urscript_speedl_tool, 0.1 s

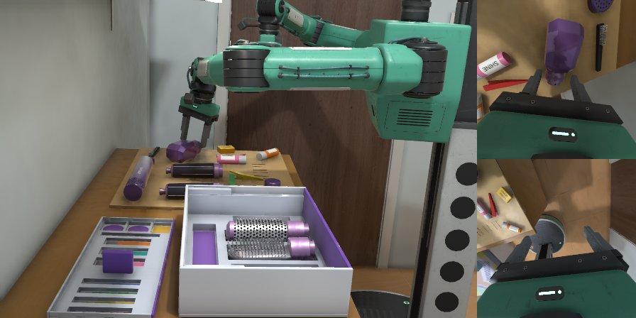R 101 207 1764, 0 100 0, 12 0 99, 110. L -115 388 1524, -16 98 8, -85 -18 49, 60. Base. Camera 448, 1 28 96, 100 -5 0

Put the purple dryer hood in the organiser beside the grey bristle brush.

speedl(in_tool([0.000, 0.000, 0.000, 0.00, 0.00, 0.00]), a=5) # right
rq_move(0) # right
speedl(in_tool([0.001, -0.010, 0.059, 0.03, 0.02, -0.03]), a=5) # left
rq_move(116) # left
set_base([0.000, 0.000, 0.00])
